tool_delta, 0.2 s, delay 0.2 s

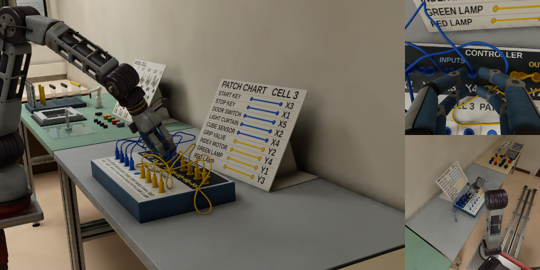R -141 415 1547, 39 89 22, 51 -1 -86, 15, tips 18 -14 147, 18 17 147, -18 13 146, -18 -14 146. Base. Camera 510, -1 23 97, 100 6 0

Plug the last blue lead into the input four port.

R502500500500500500488t500507500i500495500m500493501r500507501
